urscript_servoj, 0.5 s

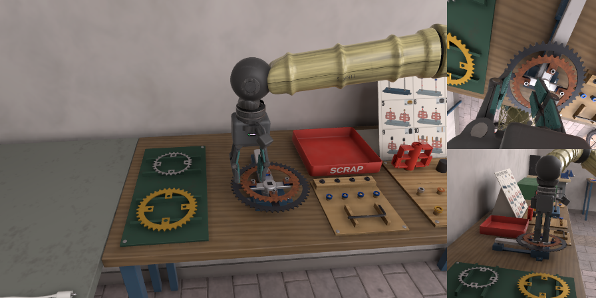R joints 126 24 68 101 122 79 -102, 686 26 105, 0 0 -100, -18 -98 0, 49. Torso joints 431. Camera 119 229 558, 81 -20 -55, -25 -97 -2
servoj([2.2012, 0.4136, 1.1811, 1.7550, 2.1211, 1.3860, -1.7816])
rq_move(142)
set_torso([0.431])

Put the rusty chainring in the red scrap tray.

servoj([2.1887, 0.4153, 1.1735, 1.7659, 2.1064, 1.3685, -1.7753])
